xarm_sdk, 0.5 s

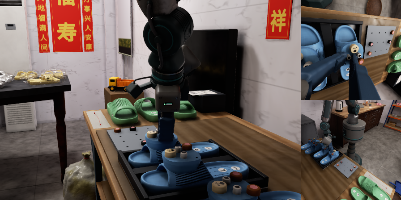R 447 377 99, -5 39 -92, -10 91 40, 13. Camera 489 -287 322, -11 97 -22, 99 11 0
arm.set_servo_cartesian([447.1, 376.7, 99.1, 156.6, -0.2, -173.7])
arm.set_gripper_position(124)

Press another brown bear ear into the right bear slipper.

arm.set_servo_cartesian([437.7, 389.0, 119.4, 156.5, 1.1, -172.7])
